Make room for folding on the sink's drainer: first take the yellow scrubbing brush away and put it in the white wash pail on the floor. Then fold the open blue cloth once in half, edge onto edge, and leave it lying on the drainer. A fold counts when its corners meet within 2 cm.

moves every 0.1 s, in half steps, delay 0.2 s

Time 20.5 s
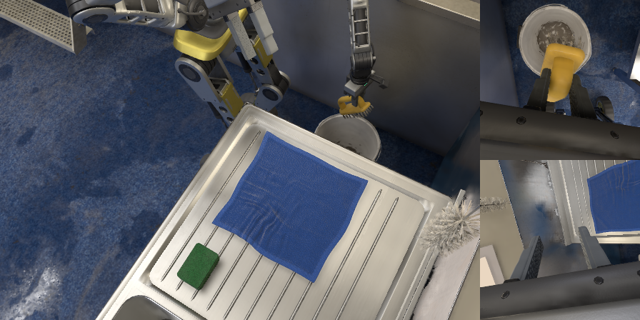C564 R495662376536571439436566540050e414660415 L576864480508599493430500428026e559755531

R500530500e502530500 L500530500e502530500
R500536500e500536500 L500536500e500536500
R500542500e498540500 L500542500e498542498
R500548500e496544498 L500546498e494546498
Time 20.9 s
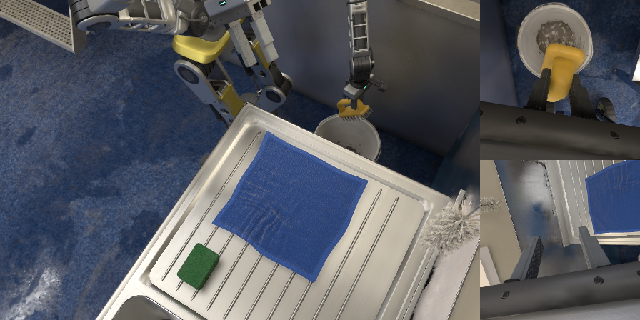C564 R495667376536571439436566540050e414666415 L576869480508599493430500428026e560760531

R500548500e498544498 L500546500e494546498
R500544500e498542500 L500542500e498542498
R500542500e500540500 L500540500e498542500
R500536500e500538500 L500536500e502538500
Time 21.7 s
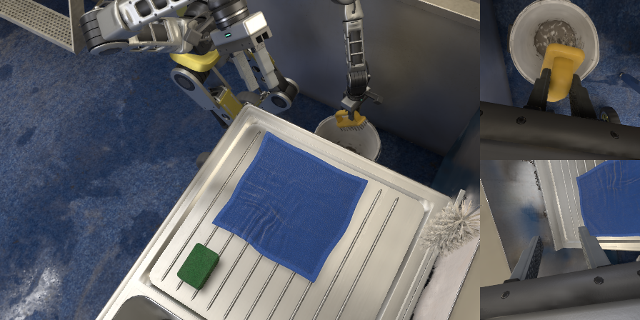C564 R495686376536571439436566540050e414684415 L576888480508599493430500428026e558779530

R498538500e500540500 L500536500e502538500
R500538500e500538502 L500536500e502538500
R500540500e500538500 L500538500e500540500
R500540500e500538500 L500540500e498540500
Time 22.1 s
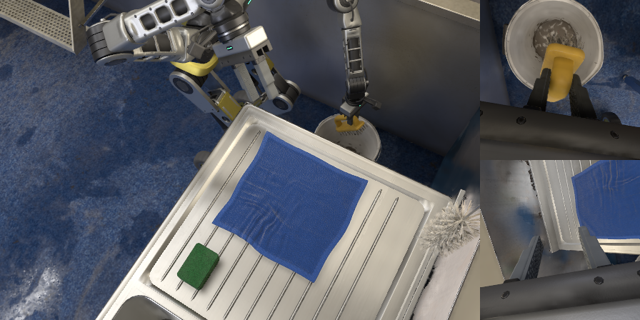C564 R495695376536571439436566540050e414693415 L575897480508599493430500428026e558788530

R500538500e500538500 L500538500e500538498
R500534502e502536502 L500534500e504534500
R500538502e500538500 L500536500e502538500
R500536500e502538500 L502536500e502538500
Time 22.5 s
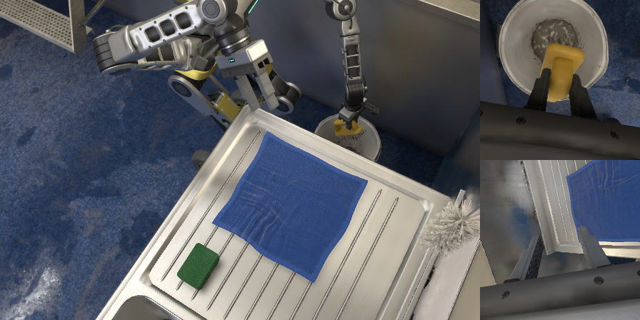C564 R495704376536571439436566540050e414702415 L576906480508599493430500428026e558797530

R500540498e500540500 L500540500e500540500
R500540500e500540500 L500540500e500540500
R500540500e500540500 L498538500e500538500
R500538500e500538500 L500536498e502536500
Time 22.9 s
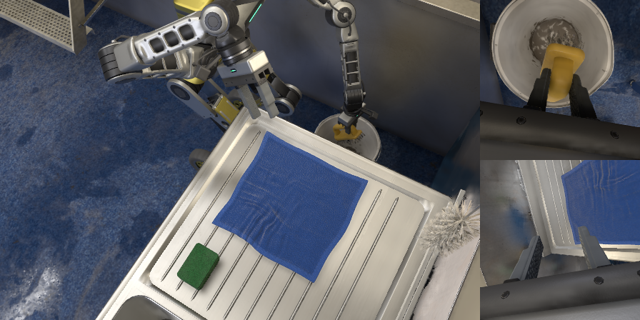C564 R495712376536571439436566540050e414710415 L576914480508599493430500428026e558805530

R500538500e500538500 L502536500e502538500
R500536500e500538500 L500536500e502538500
R500540500e500540500 L500540500e500540500
R500544500e500542500 L500542500e498542500
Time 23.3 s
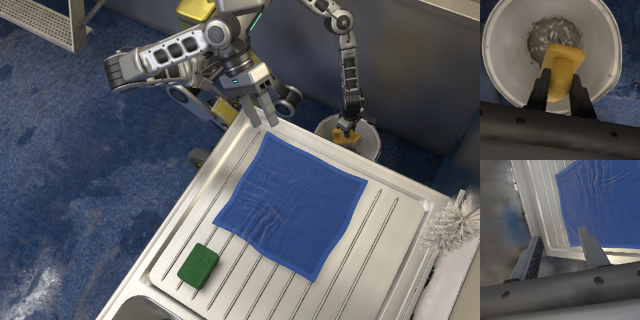C564 R495720376536571439436566540050e414719415 L576922480508599493430500428026e559814530

R500540500e500540500 L500540500e500540500
R500538500e500540500 L500538500e500538500
R500536500e500538500 L500536500e502536500
R500538500e500538500 L500536500e502538500
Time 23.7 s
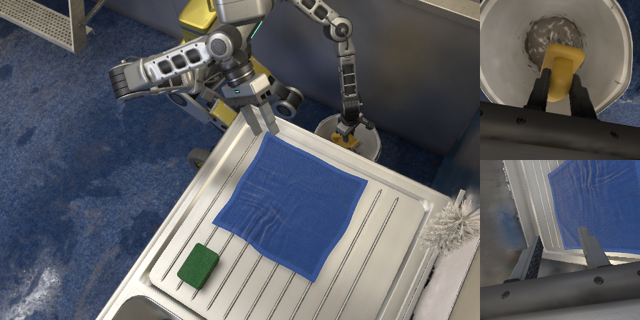C564 R495730376536571439436566540050e414728415 L576932480508599493430500428026e558823530

R500538500e500538502 L500536500e502538500
R500540500e500540500 L500540500e500540500
R498542500e500542500 L500542500e498542500
R500542500e500542500 L500540500e500540500
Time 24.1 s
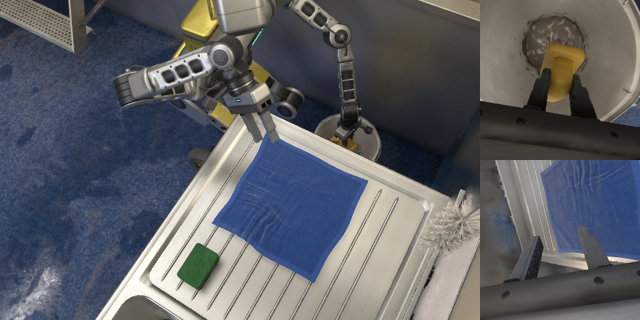C564 R495738376536571439436566540050e414737415 L576940480508599493430500428026e559832530

R500540500e500540500 L500538500e500540500
R500536500e500538500 L500536500e502536500
R500536500e500538500 L500538502e502538500
R500538500e500538502 L500538500e502538500
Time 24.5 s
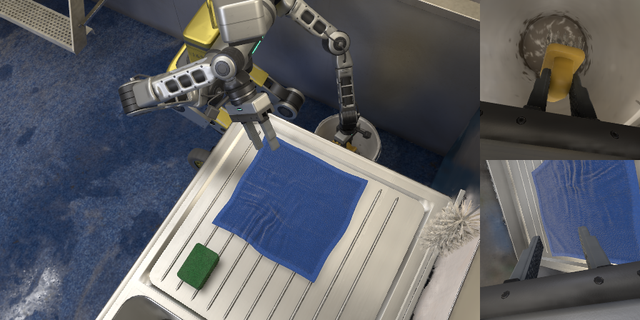C564 R495748376536571439436566540050e414746415 L576950480508599493430500428026e558841530

R500536500e502538502 L500534500e504536502
R500530500e504536502 L500528500e508530504
R500524502e504530502 L500522500e508524502
R500518500e502520502 L500518500e504518500
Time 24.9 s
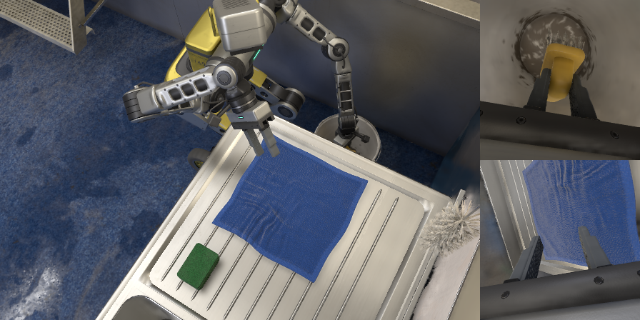C564 R495756376536571439436566540050e414754415 L576958480508599493430500428026e559849530

R500510500e500510500 L500510500e500512500
R500506500 L500504500
hold
hold
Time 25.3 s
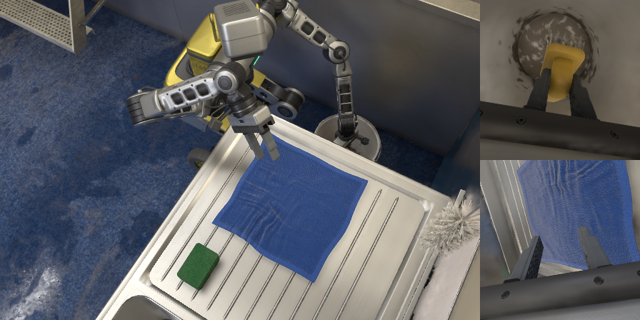C564 R495760376536571440436566540050e415759416 L576962480508599493430500428026e560853531

hold
L502514500
L504528502
R500500500 L504536502
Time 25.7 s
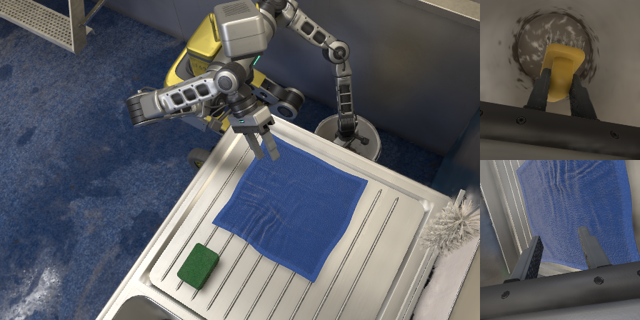C564 R495760376536571439436566540050e414759415 L576962480508599493430500428026e560853531

L506538500
L504536500
L504530502500498500500
L502516500
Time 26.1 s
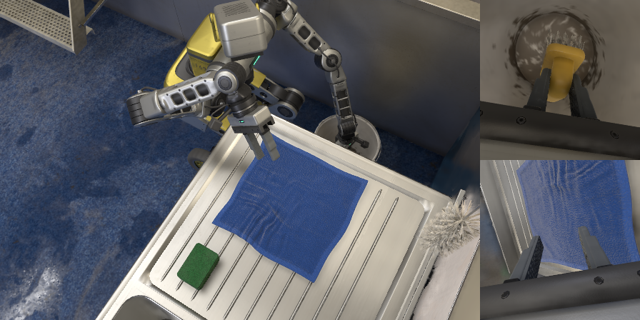C564 R495760376536571440436566540050e414759415 L577970481507599493430500428026e553860528

L500504500500500500520
hold
hold
hold
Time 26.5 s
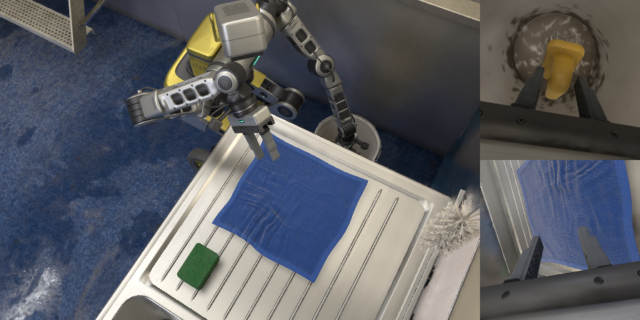C564 R495760376536571439436566540050e414759415 L577973481507599492431500428046e546864524

hold
hold
R500498500
R500494500e500494500 L500494500e500492498
R500486500e500486500 L500484500e500484498
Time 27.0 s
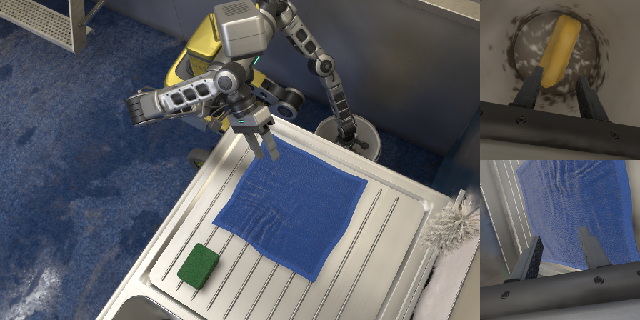C564 R495760376536571439436566540050e414759415 L577973481507599493431500428046e547864524

R500478500e500476500 L500476500e498476498
R500470500e500470500 L498470502e498470498
R500462500e500462500 L498462500e498464498
R500456500e500458500 L500456500e502456502
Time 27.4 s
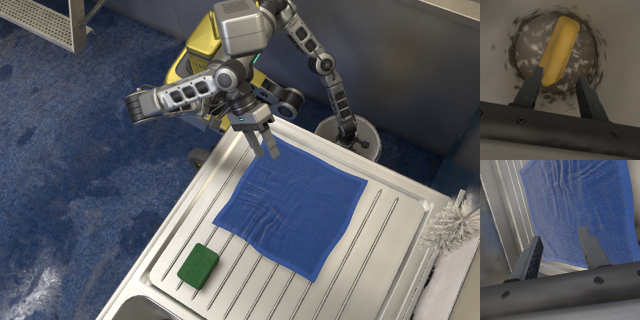C564 R495757376536571440436566540050e415756416 L577970481507599493431500428046e547861524

R500452500e502454502 L500450502e514450507
R500446500e504452504 L500444500e524444511
R500450500e502456502 L500450500e512452506
R500456500e500458502 L498456500e502458500
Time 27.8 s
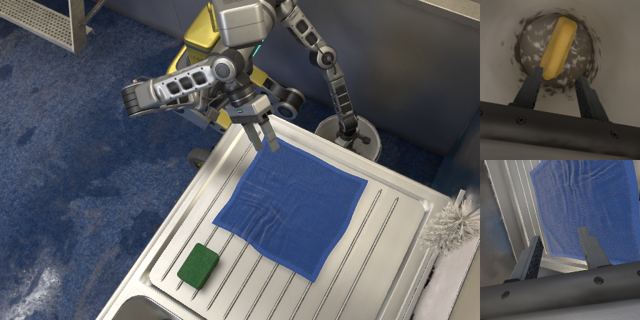C564 R495747376536571440436566540050e415747416 L577960481507599493431500428046e548851525

R500460500e500458500 L500458500e500458498
R500458500e500460500 L500458500e500458500
R500458500e500458500 L500458500e500460500
R500460500e498460500 L500462502e496462498
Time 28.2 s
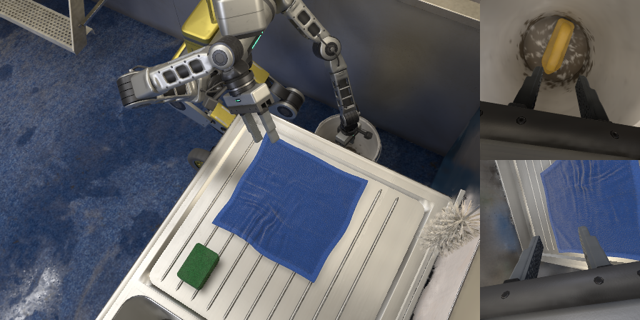C564 R495737376536571440436566540050e415736416 L577950481507599493431500428046e550840526

R500460500e500460500 L500460502e498460498
R500458500e500458500 L500456500e502458500
R500458500e500458500 L502458500e498460498
R500458500e500458500 L500460500e498460498
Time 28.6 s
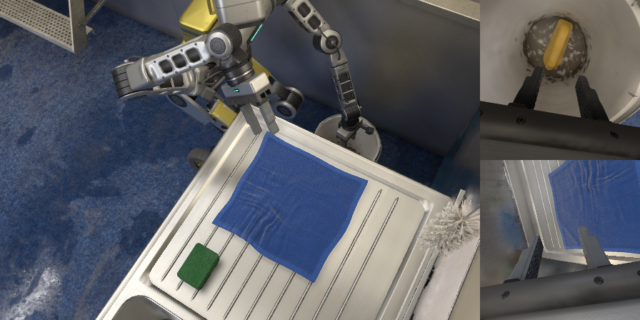C564 R495727376536571440436566540050e415727416 L577941481507599493431500428046e550831526

R500460500e500460500 L498460500e498460498
R500458500e500458500 L500458500e500458500
R500458500e500458500 L500456500e502458500
R500456500e500458500 L500456500e502456502
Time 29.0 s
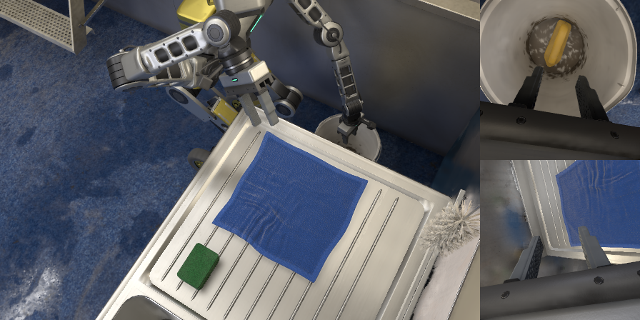C564 R495718376536571440436566540050e415718416 L577931481507599493431500428046e550822526

R500460500e500460500 L500460500e496460498
R500462500e498460500 L500462500e496462498
R500460500e500460500 L500460500e498460500
R500456500e500458500 L500456500e504456502
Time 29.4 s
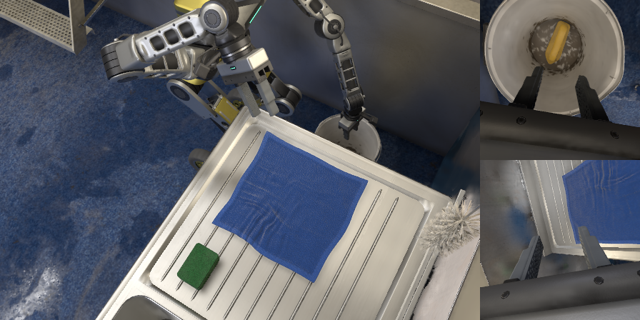C564 R495708376536571440436566540050e415708416 L577922481507599493431500428046e550812526

R500458500e500458500 L500458500e500458500
R500460500e500460500 L500460502e498460498
R500458500e500458500 L498458500e500458500
R500458500e500458500 L500458500e500458500
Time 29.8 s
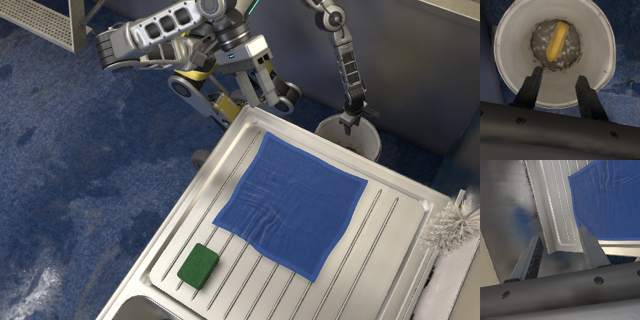C564 R495699376536571440436566540050e415699416 L577912481507599493431500428046e550803526

R500458500e500458500 L502458500e498460498
R500460500e500460500 L500460500e496460498
R500464500e498462498 L498464500e490464494
R500472500e496464496 L498472500e478472487
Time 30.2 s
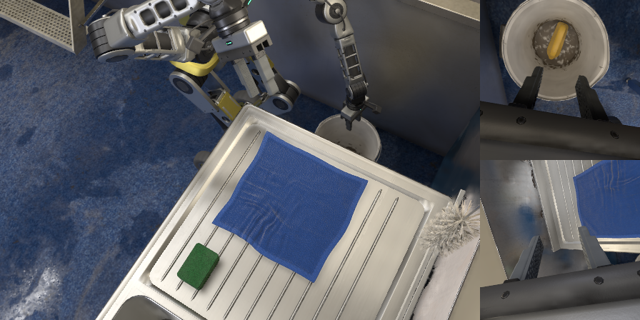C564 R495690376536571440436566540050e415690416 L577903481507599493431500428046e550794526

R500478500e496474498 L498478500e484480491
R500486500e500486500 L500486500e496488498
hold
hold
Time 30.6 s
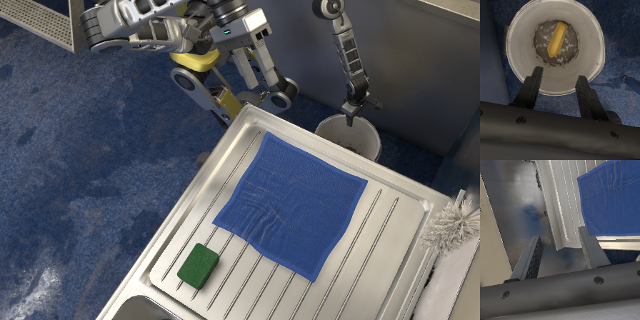C564 R495683376536571439436566540050e414682415 L577896481507599493431500428046e546787524

R496510496502500502500 L498476494500504500500
R492520492504500504500 L496452494498508500500
R488528490506500504500 L494430494494510502500
R486532489506500504500 L490414492492512504500
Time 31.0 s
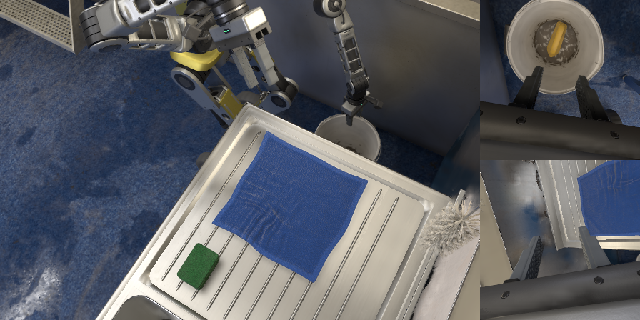C564 R495683376536571440436566540050e414682415 L577894480507599492430500429046e550785526

R486536487506498504500 L488400490492514504500
R485542485508498506500 L486394487492514504503e555416534
R481550483510498508500 L487390485492516502500
R479552481512498508500 L486390487492516502500
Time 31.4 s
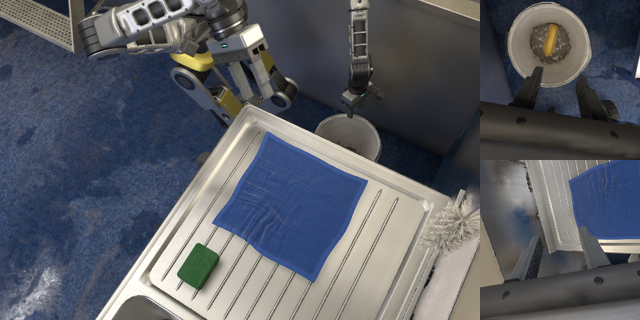C564 R492690373534575443434562542050e412686412 L575876478505599487424495436046e565769535

R479554481512498508500 L489390486492516504500
R481554481510500508500 L489392486492516504500
R481556479510500506500 L485392483490516502500e515436527
R479556481512498506503 L481392481490516502500e511436524
